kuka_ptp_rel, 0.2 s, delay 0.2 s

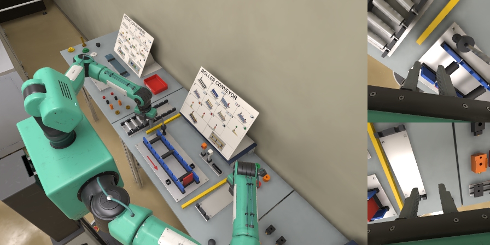R joints 82 68 -92 111 84 -83 -132, 517 -378 179, -1 -1 -100, -8 -100 1, 36. L joints 70 56 -89 124 72 -83 100, 448 231 124, 0 0 -100, 51 -86 0, 31. Torso joints 768. Base. Camera 79 -618 1217, 37 52 -77, 80 -60 -1

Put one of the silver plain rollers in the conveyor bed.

L: PTP_REL {A1 0.39, A2 3.89, A3 -0.83, A4 -0.64, A5 0.17, A6 1.91, A7 9.46}
